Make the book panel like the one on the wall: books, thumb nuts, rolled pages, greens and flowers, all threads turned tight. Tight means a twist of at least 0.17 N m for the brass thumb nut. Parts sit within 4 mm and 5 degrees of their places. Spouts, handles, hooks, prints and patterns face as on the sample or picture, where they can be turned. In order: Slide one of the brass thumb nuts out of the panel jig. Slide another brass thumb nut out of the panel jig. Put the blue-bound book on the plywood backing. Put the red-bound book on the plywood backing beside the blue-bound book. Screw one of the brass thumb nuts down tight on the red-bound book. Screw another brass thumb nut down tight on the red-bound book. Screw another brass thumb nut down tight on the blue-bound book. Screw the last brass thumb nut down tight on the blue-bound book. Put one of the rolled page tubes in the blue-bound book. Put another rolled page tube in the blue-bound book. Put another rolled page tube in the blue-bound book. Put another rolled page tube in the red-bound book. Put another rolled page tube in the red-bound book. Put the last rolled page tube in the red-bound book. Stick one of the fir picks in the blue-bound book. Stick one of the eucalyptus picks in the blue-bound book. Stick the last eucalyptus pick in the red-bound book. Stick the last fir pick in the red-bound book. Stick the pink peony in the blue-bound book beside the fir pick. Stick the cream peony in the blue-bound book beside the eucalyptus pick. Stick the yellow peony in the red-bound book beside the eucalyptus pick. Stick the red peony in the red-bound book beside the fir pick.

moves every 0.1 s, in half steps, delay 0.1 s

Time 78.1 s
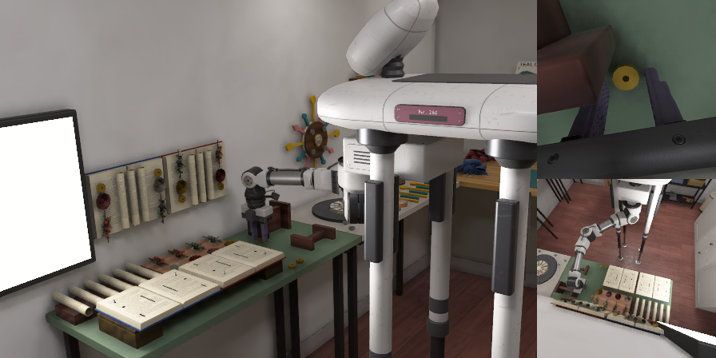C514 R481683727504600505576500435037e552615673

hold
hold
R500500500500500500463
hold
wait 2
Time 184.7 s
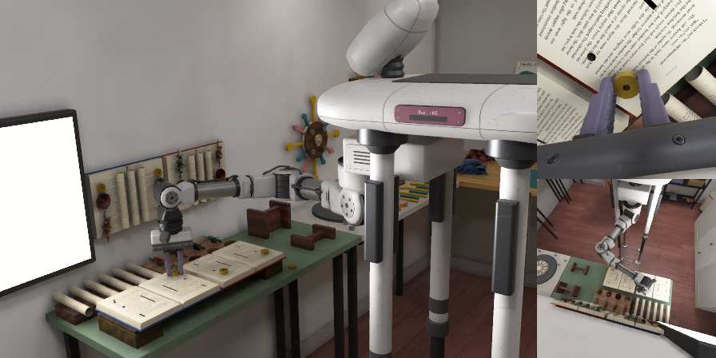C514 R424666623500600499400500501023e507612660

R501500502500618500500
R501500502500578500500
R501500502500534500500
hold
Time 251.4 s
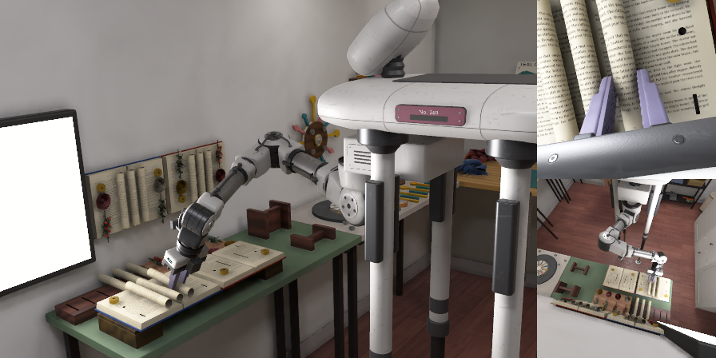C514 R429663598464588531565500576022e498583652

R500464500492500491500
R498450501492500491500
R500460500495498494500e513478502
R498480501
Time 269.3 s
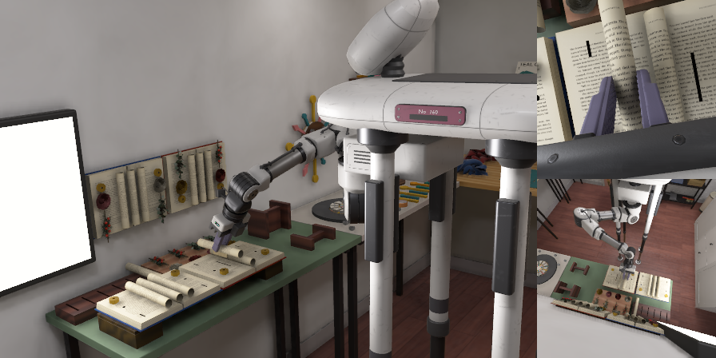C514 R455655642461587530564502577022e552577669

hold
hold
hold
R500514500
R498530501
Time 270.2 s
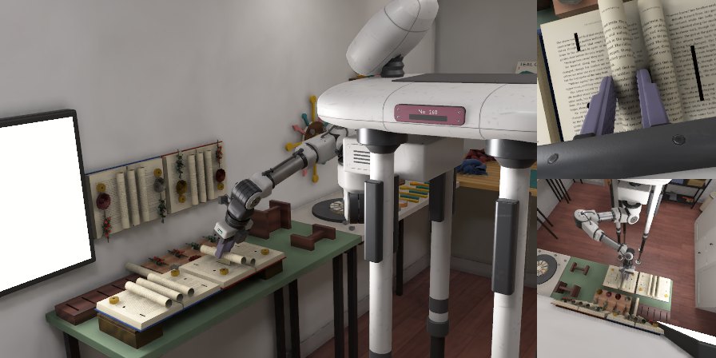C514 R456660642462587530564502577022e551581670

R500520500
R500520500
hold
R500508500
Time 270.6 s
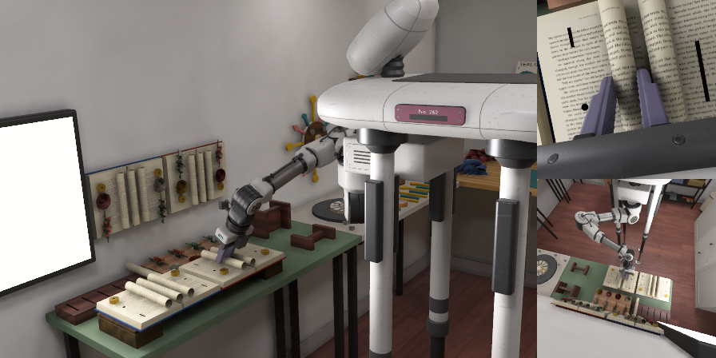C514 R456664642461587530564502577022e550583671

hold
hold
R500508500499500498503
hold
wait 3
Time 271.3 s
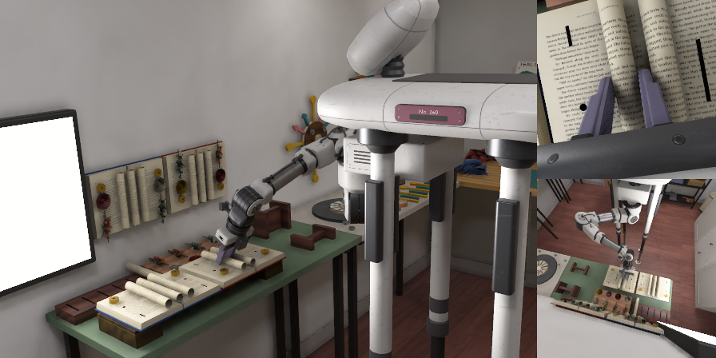C514 R456665641462587530564502577025e550584671

hold
R500486500
R500462500
R485442513
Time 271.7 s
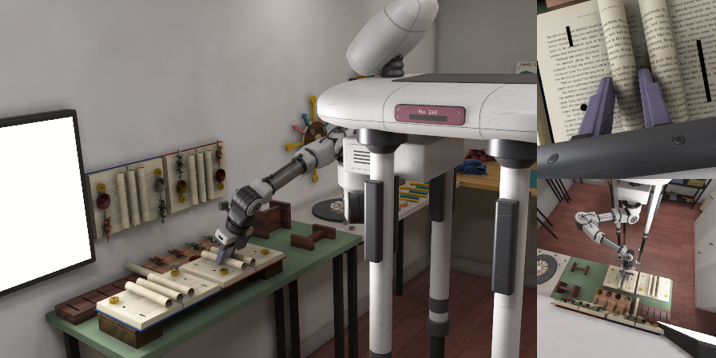C514 R456664642462587530564502577025e550584671

R456438532e487462488
R419452540500500500505
R387474528
R367494511
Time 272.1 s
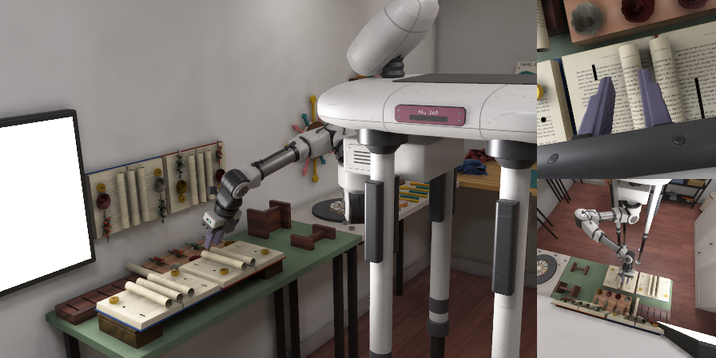C514 R445653647462587530564502577025e548577669

R360504499
R359506494
R362508492e375526462
R379508493e395522460
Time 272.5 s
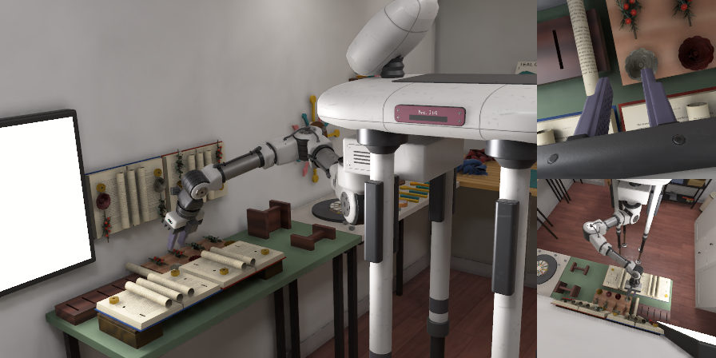C514 R417654648462588530564501577030e524582666

R407506495
R443502498
R473502499
hold
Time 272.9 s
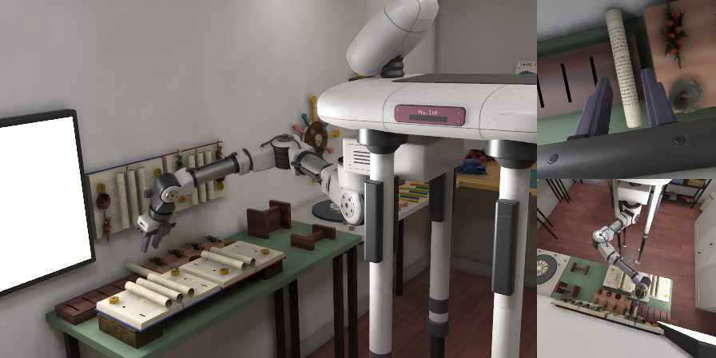C514 R400655647462587531564501577030e507586659

hold
hold
R495518504
R487536506
R479558510
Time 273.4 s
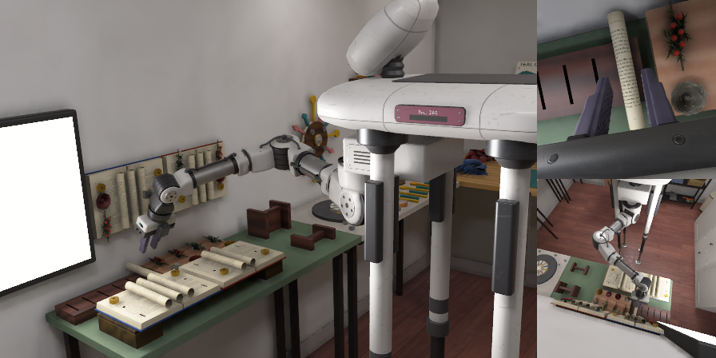C514 R400656647462587531564501577030e506587659

R475566511
R481562508e479532491
R491550505
R497538503
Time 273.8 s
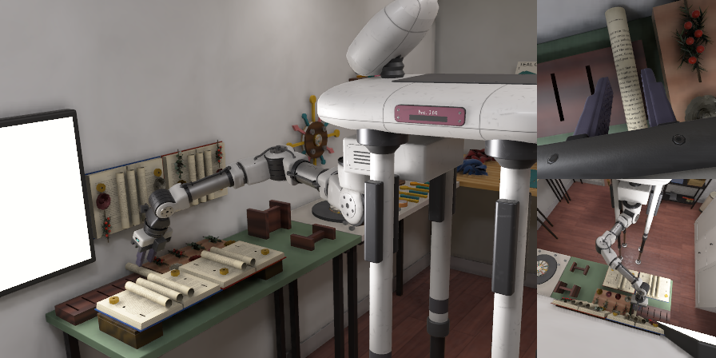C514 R396668649462587531564501577030e502595658

R500534500500500500497
R500522500501500502496
R500508500
R500500500500500500497
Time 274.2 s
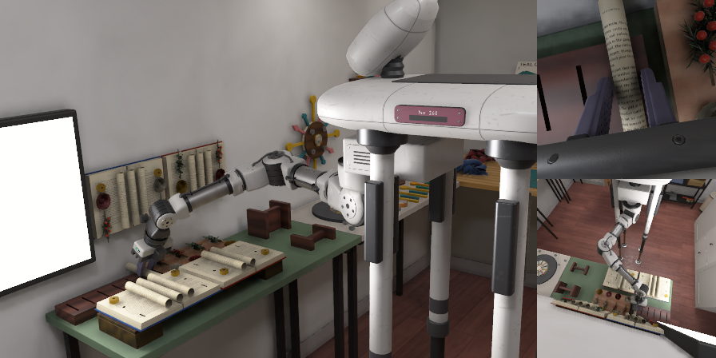C514 R395675649462587531564501577026e501598657

hold
R500500500500500500497
hold
hold
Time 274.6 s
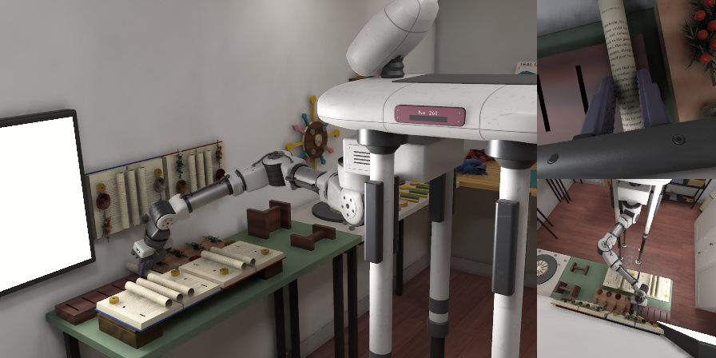C514 R395674649462587531564501577022e501598657

R500498500
R500486500
R500470500
R502452499
R506438498e510464502
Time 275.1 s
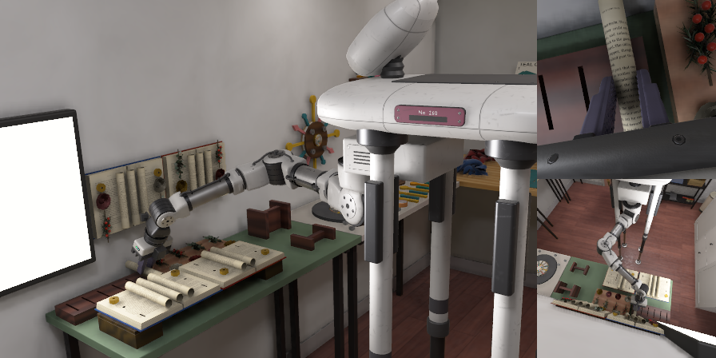C514 R395672649461587531564501577022e502597658

R513422497e515448503
R529416497
R566436504
R604466511
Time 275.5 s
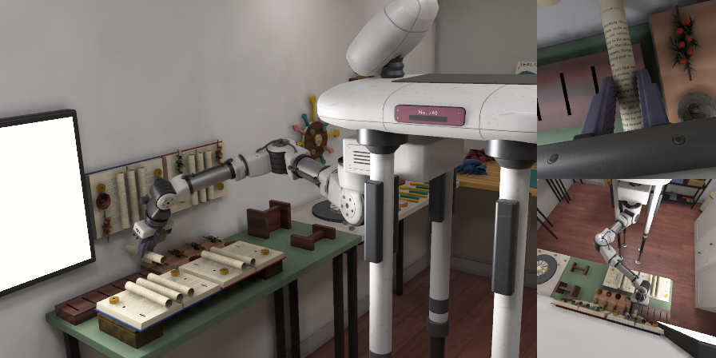C514 R398657648461587531564501577022e505588659

R626486516
R631492515e618468536
R634496515e620468527
R634496515e625472520
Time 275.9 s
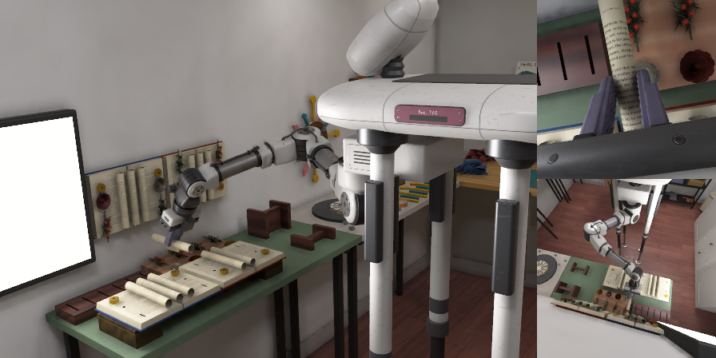C514 R421652651461587531564501577022e526582666

R634498515e625480511
R632500516e629482503
R631504515
R622508514
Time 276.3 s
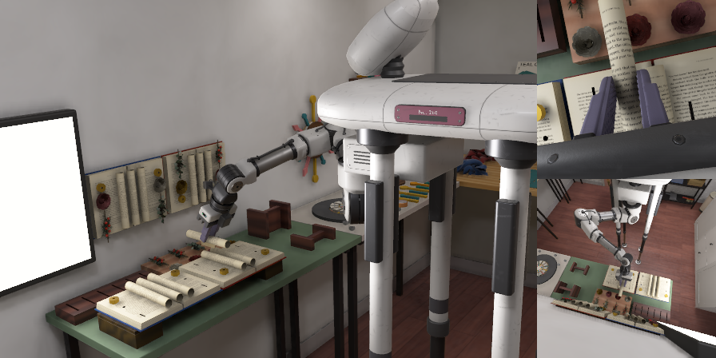C514 R447651654461587531564502577022e551577669

R596516510
R562522508
R529518504
hold
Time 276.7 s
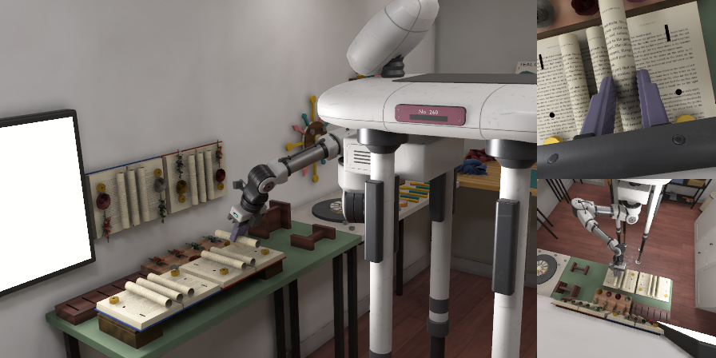C514 R466653656461587531564502577022e572577667

hold
hold
R500516500500502497500
R501532502
R500536500
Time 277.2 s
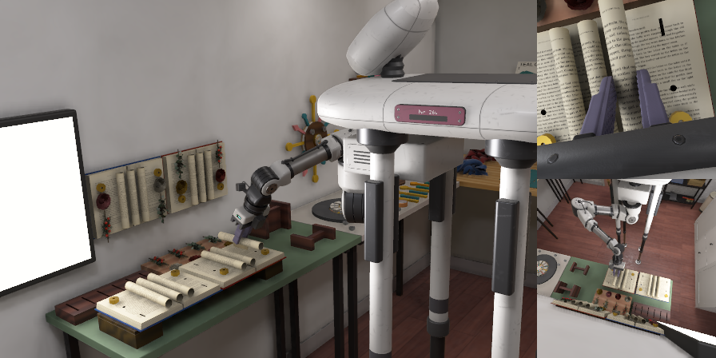C514 R468655656462587531564502576022e572577667

R500530500
R500522500
R500522500
R500520500
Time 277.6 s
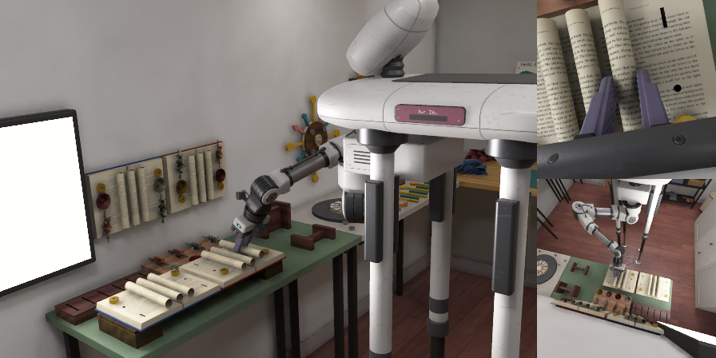C514 R468661656462587531565501576022e571581669

R500522500
R501516502
hold
hold
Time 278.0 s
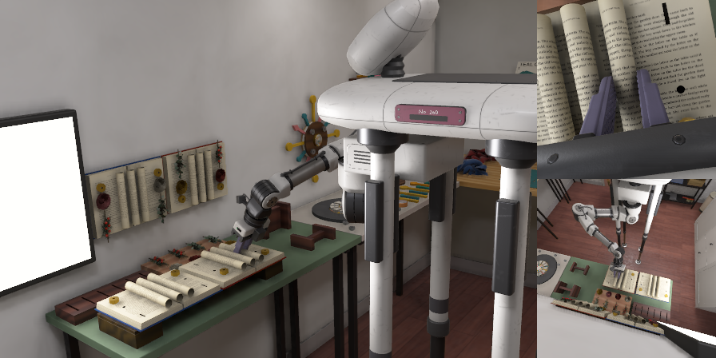C514 R468664656462587531565501576022e570583669

R503510500499500498503
hold
hold
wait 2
R498500501
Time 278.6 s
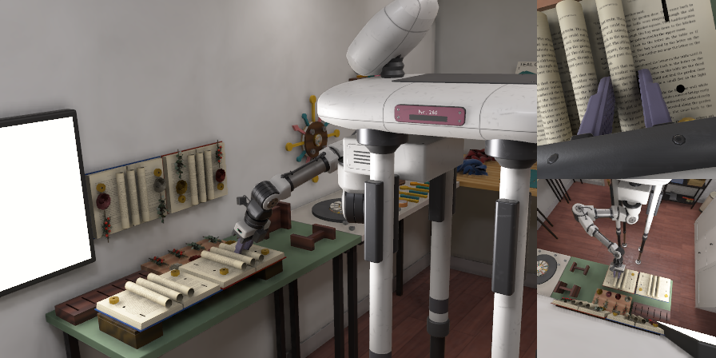C514 R468665656462587531565501576025e570584669

R498488501
R498466501e503470492
R488446510e502462490
R467438526e488462492
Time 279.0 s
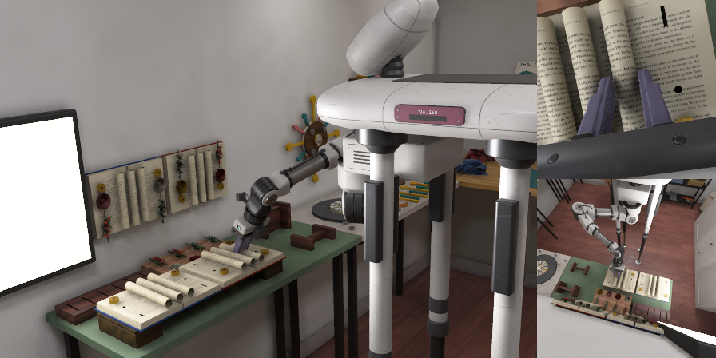C514 R468661656462587531565501576025e571582669

R435452537503500503522e460480502
R404474535505500506500e425500511
R381496527508500509500e401520516
R371510518510500512500
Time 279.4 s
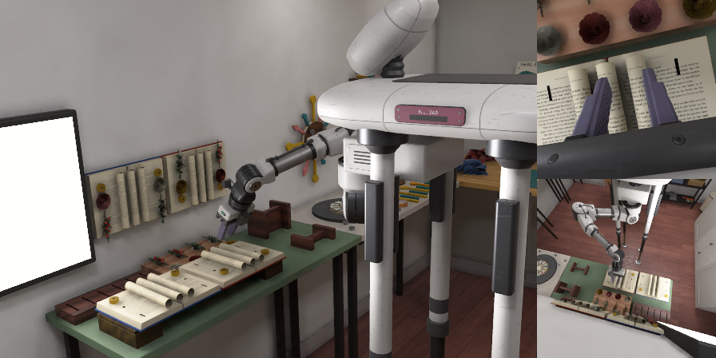C514 R453653663460586533565501576039e563577669

R369516512512500514500
R367518508512500514500
R370518508512502514500
R372518507512502514500
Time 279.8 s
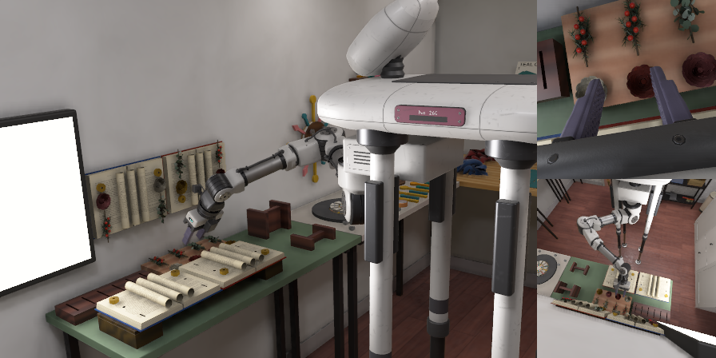C514 R427656665453580539565501576047e541584670

R390516507510500512500
R417510505508500509500e433524483
R450506503505500506500e461510488
R477502501
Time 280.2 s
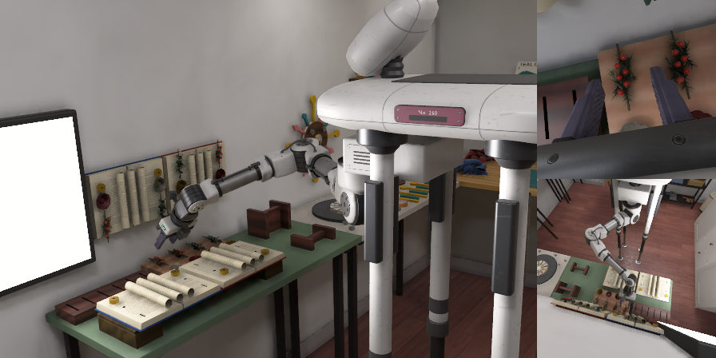C514 R406659666448574544565500576047e521592667

hold
hold
hold
R488522508
R478544514501498502500
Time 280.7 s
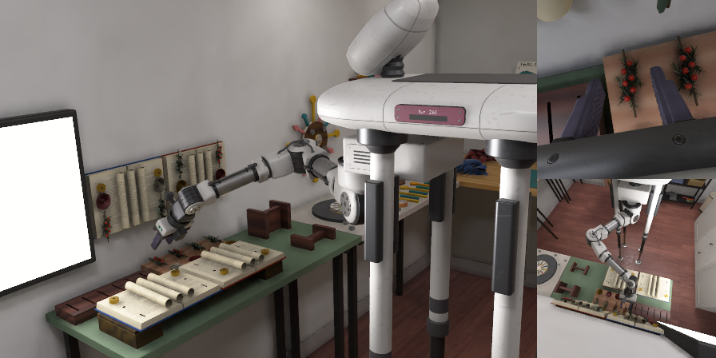C514 R406659667448573544565500576047e520592667

R476558515
R483556511
R491548508
R498542504498500501497
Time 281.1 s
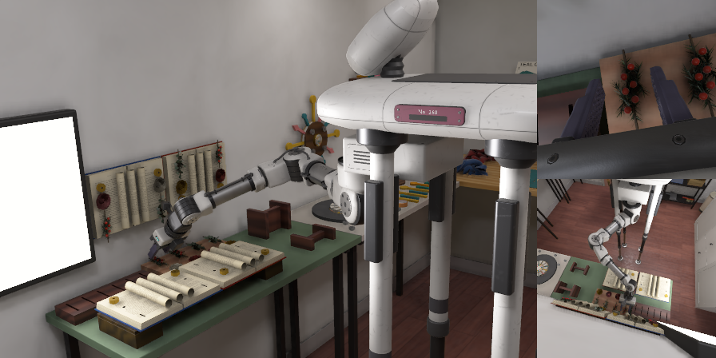C514 R402669669447573544564500577047e517599666

R500526500498500501496
hold
R500500500
hold
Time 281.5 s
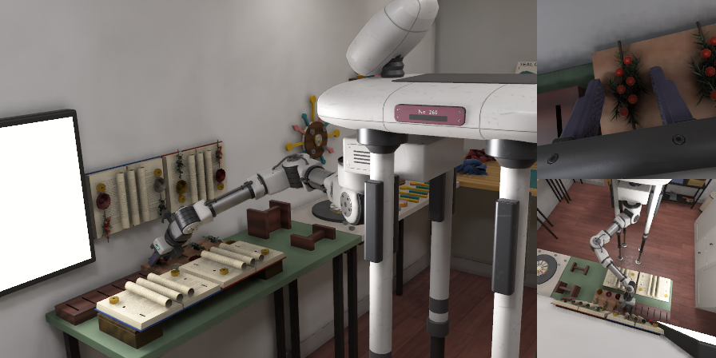C514 R401675669447573543564501577047e516603666

R500500500500500500497
hold
R500500500500500500497
hold
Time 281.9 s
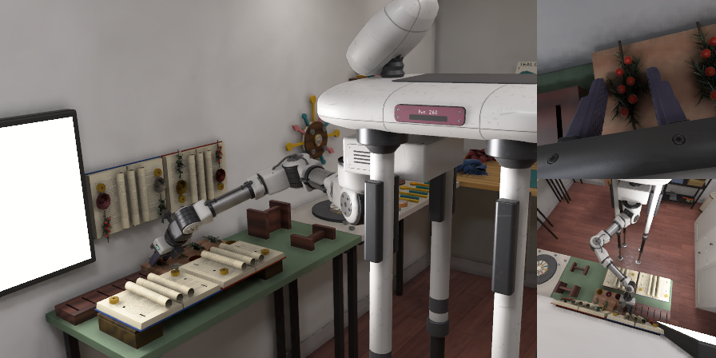C514 R401675669447573543564501577040e516603666

R500500500500500500497
hold
R500500500500500500497
hold
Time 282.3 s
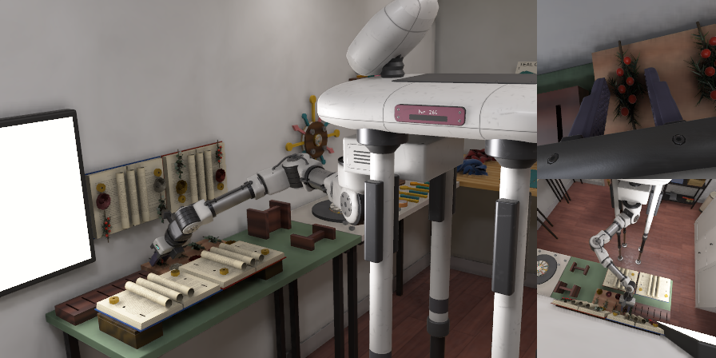C514 R401675669447573543564501577036e516603666

hold
R500498500500500500497
R500486500
R500468500
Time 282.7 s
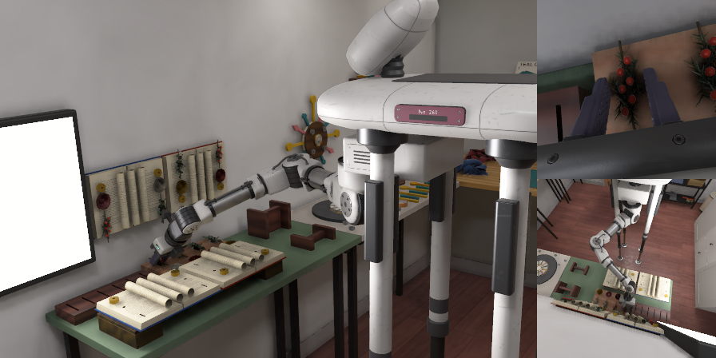C514 R401675669447573543564501577034e516603666

R500448500
R500432500e504454499
R501418489e506446498
R502410472e503442495
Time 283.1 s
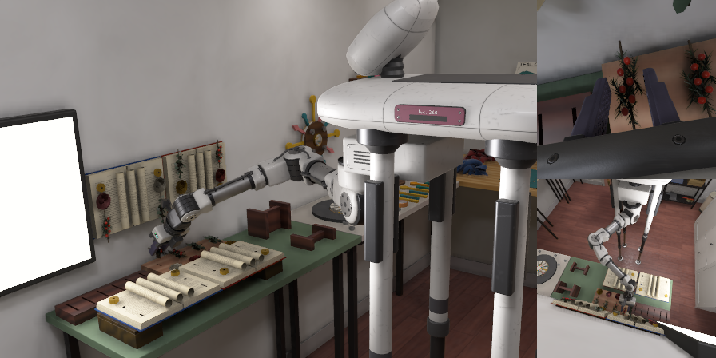C514 R401664669447573544564501577034e517597666

R507434431
R510466392
R512492366
R512498363
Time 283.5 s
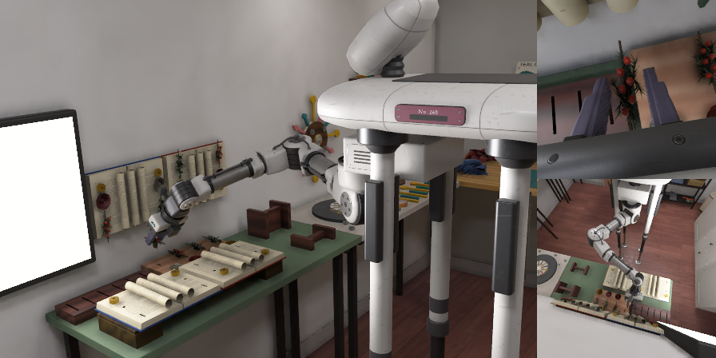C514 R403652654447573543564501577034e516588664

R514500362e444492469
R514502362e439490463
R512502363
R512502363
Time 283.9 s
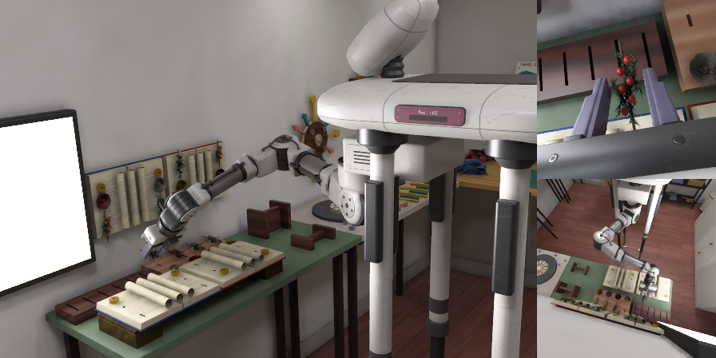C514 R406652626447573544564501577034e506587659

R512500363
R514500362
R514500362
R514502362e424504420
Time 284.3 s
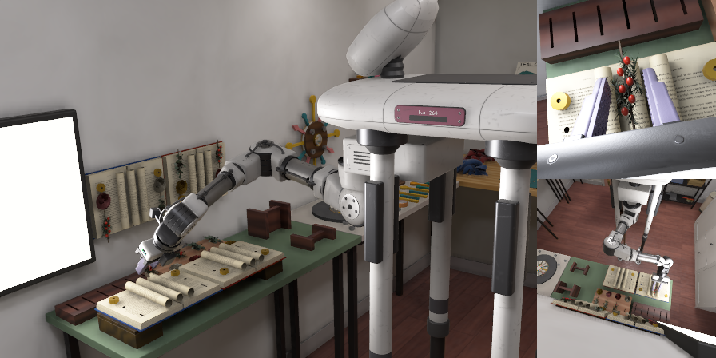C514 R409652599447573544564501577034e492588648

R513506368
R513512376
R509516400
R506514430
